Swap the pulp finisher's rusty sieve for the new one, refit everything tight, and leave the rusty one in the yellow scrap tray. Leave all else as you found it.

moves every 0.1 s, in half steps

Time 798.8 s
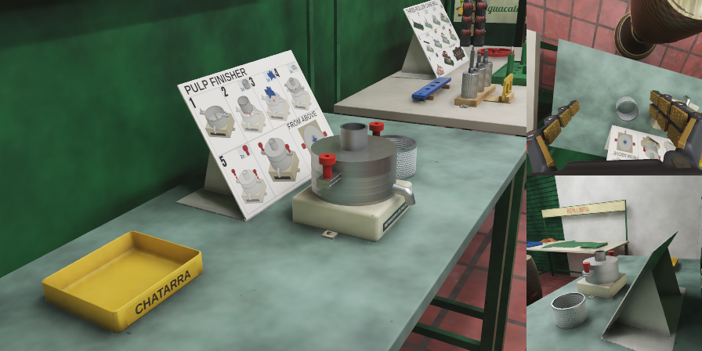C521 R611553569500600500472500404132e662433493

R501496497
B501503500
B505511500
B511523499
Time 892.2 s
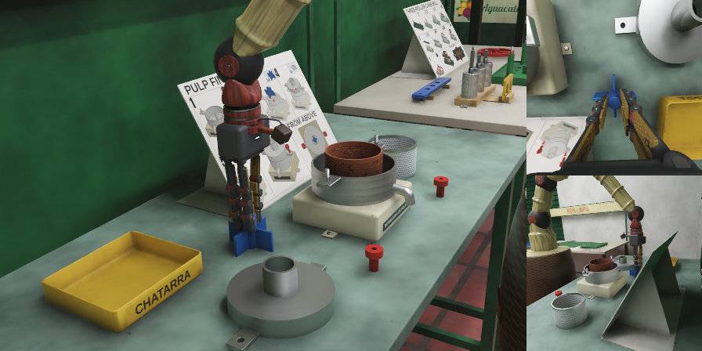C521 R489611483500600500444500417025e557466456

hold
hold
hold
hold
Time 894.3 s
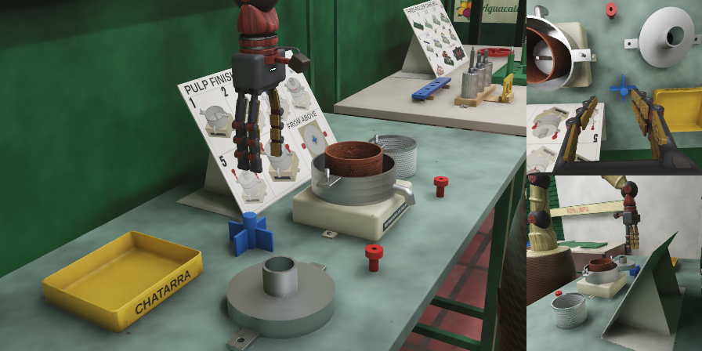C521 R497583487499600501444500417071e574450452

R593426550499500498540
R601448554499500498540
R610474557499500498540
R613498559
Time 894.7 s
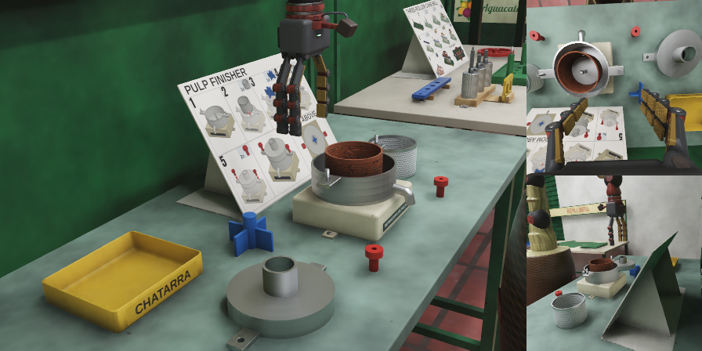C521 R520572499499600500444500417110e590442452

R610524557
R601542554
R580554542
R555556529
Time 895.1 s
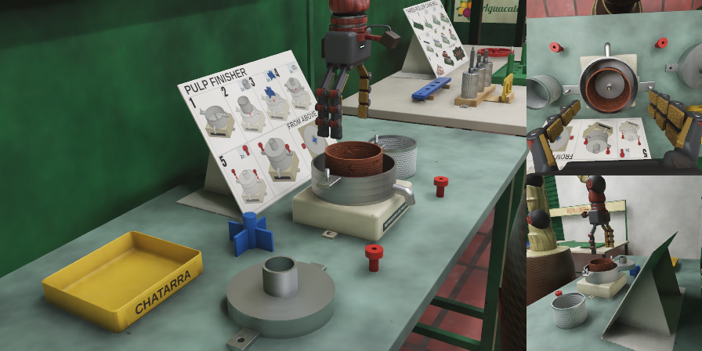C521 R538581509499600500444499417129e597442455

R528550514
R511538503
R503518497
hold
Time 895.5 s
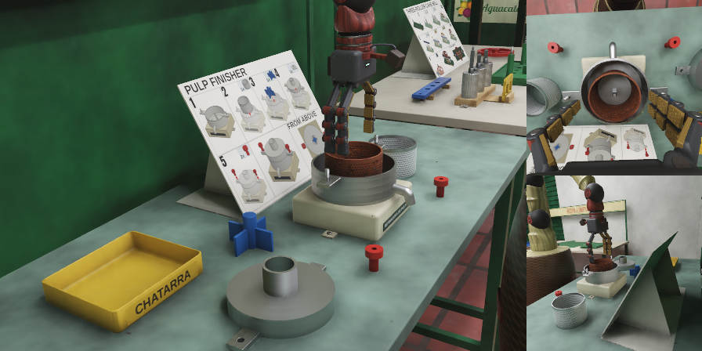C521 R540588510500600500444500417129e594445459

hold
hold
hold
hold
R501498497
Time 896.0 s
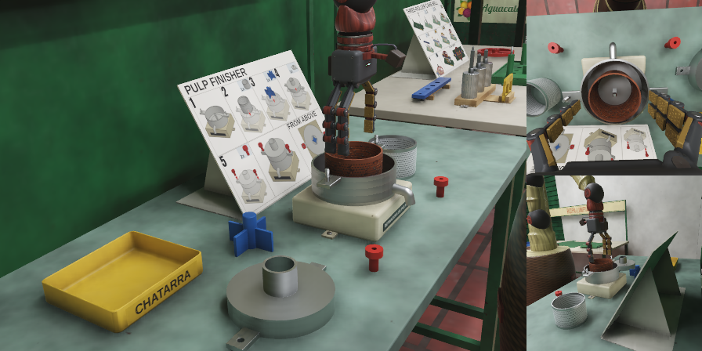C521 R540588510500600500444500417129e594445459

hold
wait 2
R501510497
R501524497500500500471
R501530497
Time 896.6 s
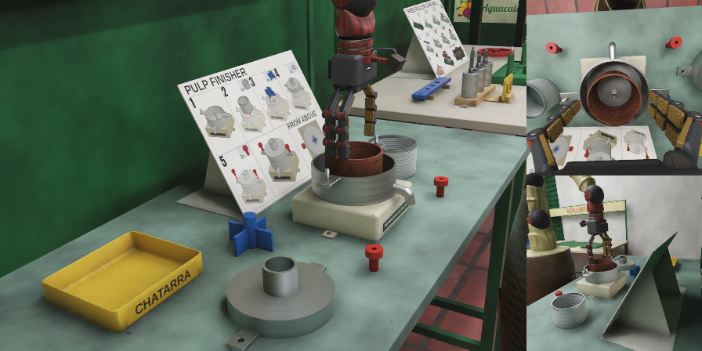C521 R540590510500600500444500417129e593446460

R500522500
R502510499
hold
hold
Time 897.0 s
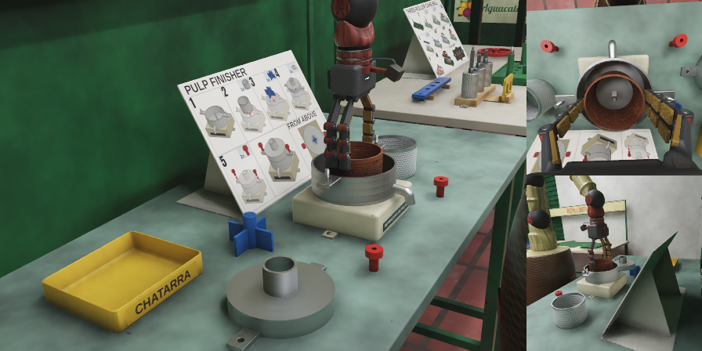C521 R540594510500600500444500417111e592447462

R501496497
hold
hold
R501482497
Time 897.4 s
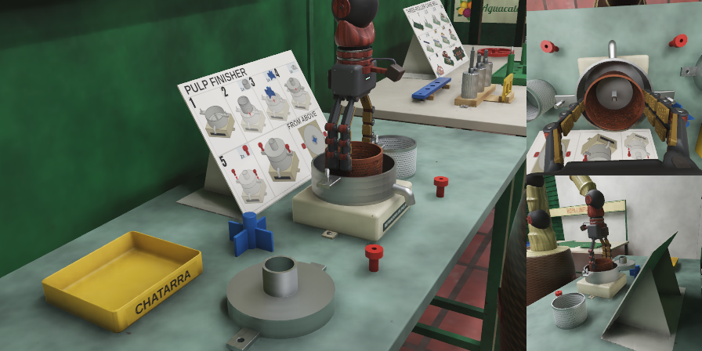C521 R540594510500600500444500417109e592447461

R501464497
R501434497
R499412496
R484404488
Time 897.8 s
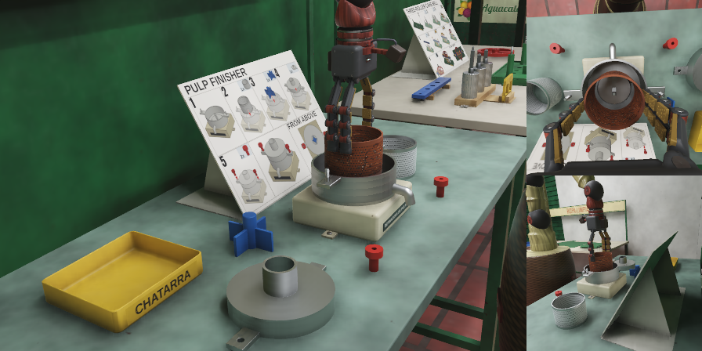C521 R540583510500600500444500417109e597443457

R461414477
R430434459
R405450444
R392466436
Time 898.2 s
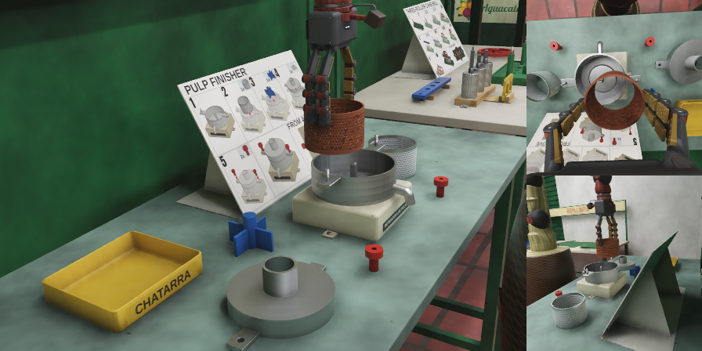C521 R527569503501600501444501417109e596440451

R387476433
R388490433
R389498434
R389506434
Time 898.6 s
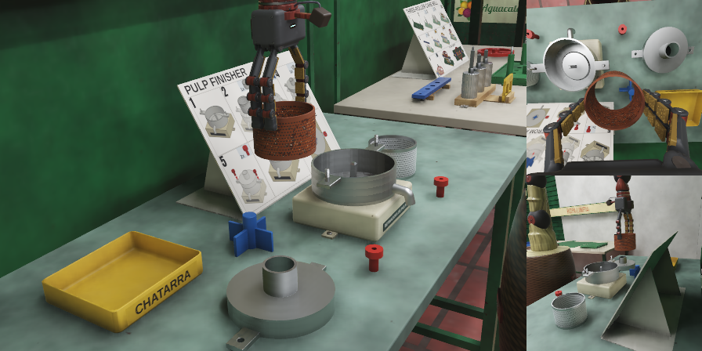C521 R504567489501600501444501417109e584443449

R389512434
R389520434
R390524436
R392530438
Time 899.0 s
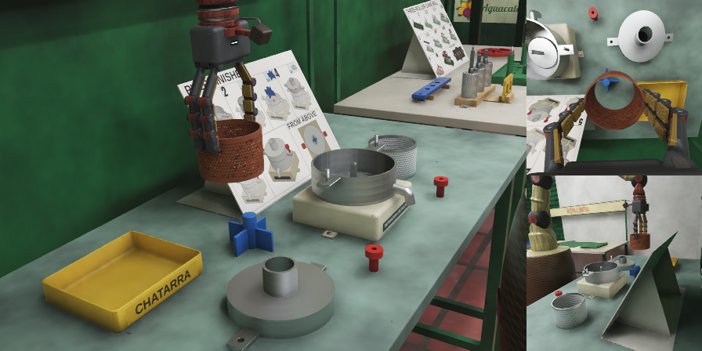C521 R480571476502600501444501417109e568451447

R393534440
R395540439
R395544441
R398552442
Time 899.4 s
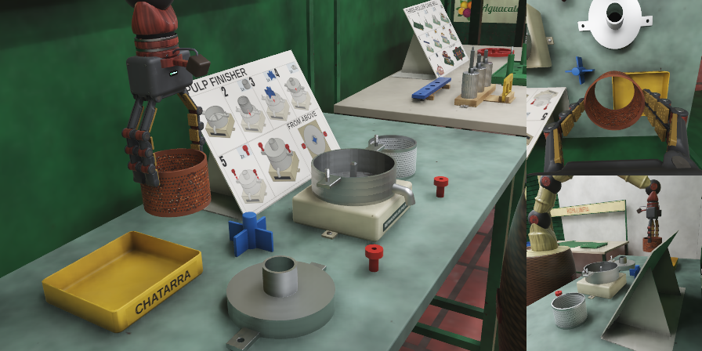C521 R461578465502600501444501417109e551464444

R403554445
R418556453
R436552464
R464544480
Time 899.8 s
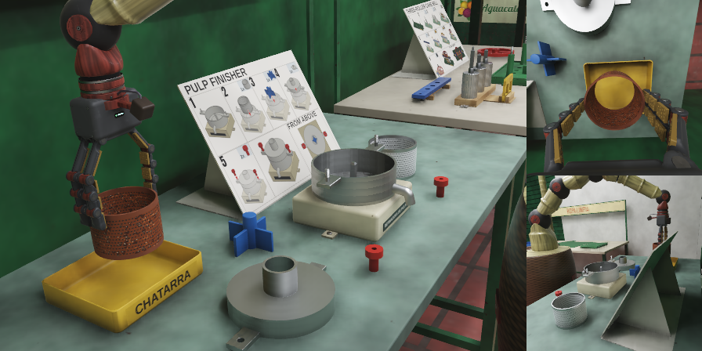C521 R440592453502600501444502417109e536480440

R486532494
R501516502
hold
hold
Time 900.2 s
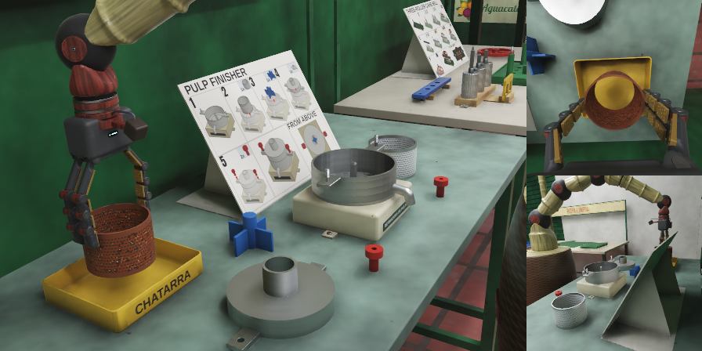C521 R438597452500600500444501417109e534483440

hold
hold
hold
R503494503
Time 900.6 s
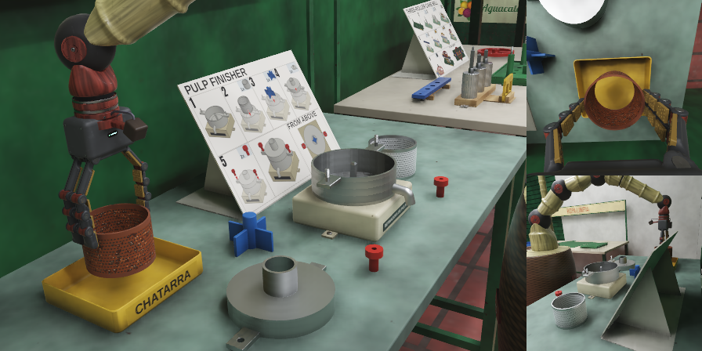C521 R438597452501600500444501417109e534483440

R504494505
hold
hold
hold
R504504501
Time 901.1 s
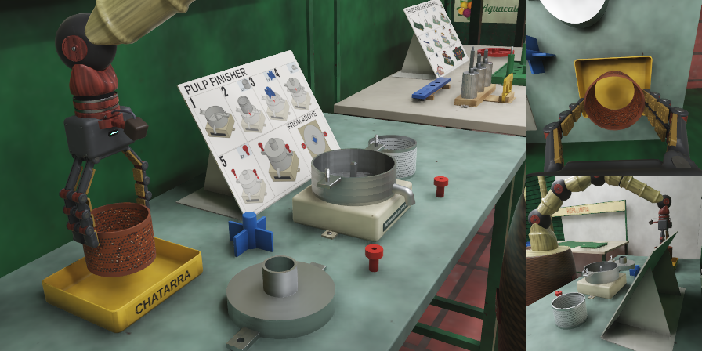C521 R438597453500600500444501417109e534483440

R504516501
R507534502
R506544505
R508542504
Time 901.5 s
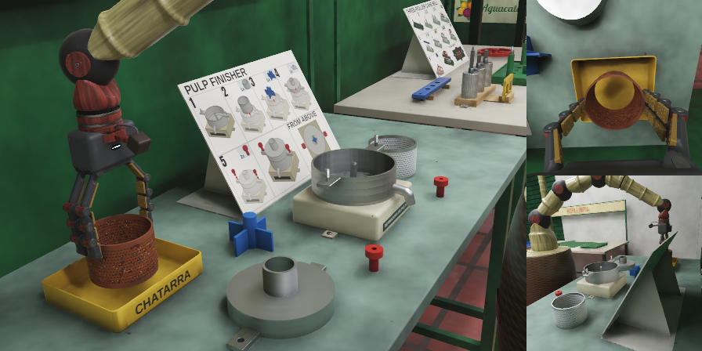C521 R439603453501600500444501417109e533486440

R505528503
R504516501
R504510499
R502504499
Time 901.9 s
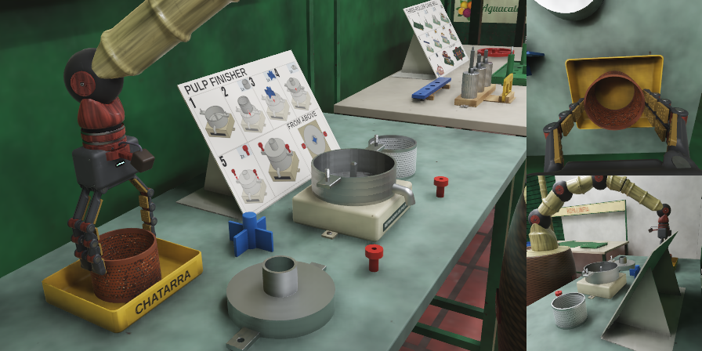C521 R439609453501600500444501417109e532489441

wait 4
R503500501
hold
hold
R503500501500500500519
hold
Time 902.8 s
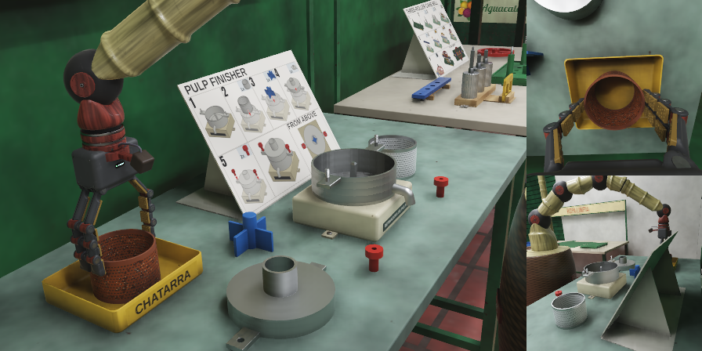C521 R439609453500600500444500417109e531489441

hold
hold
hold
hold
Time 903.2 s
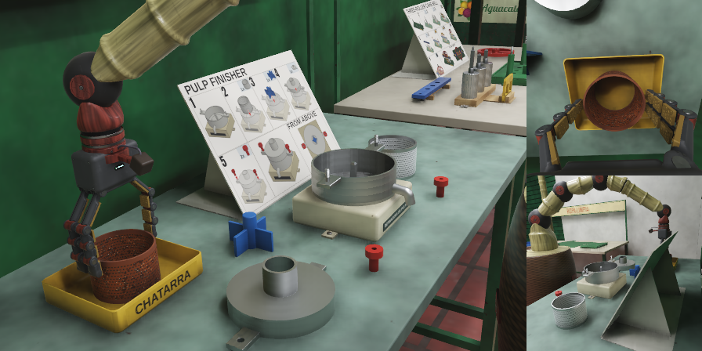C521 R439610453501600500444501417123e531490441

hold
hold
hold
hold
R504482501
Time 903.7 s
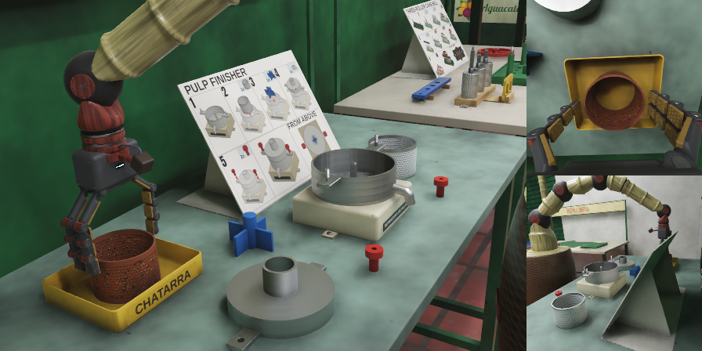C521 R439609453501600500444501417128e531489441

R508466504
R520452517
R540450534
R563444553
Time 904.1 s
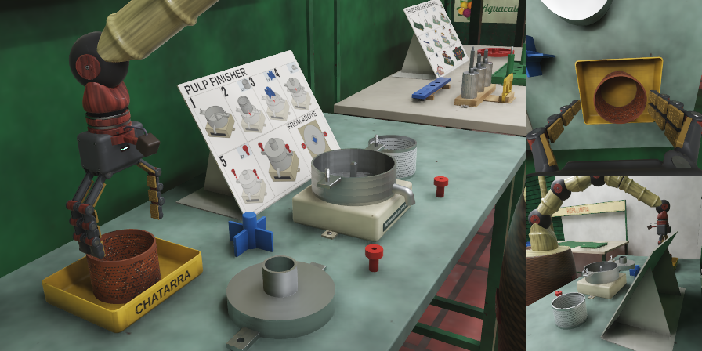C521 R441603455500600500444501417128e535483442

R581442569
R592442578
R595446581
R597450581
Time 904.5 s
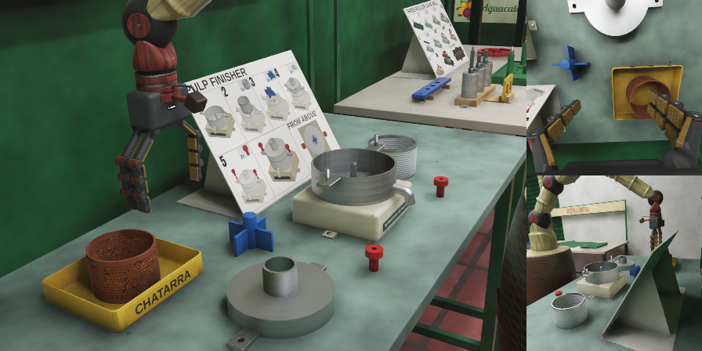C521 R460591471499600500445500417128e549468448

R597454581
R597456582
R598458584
R599460586
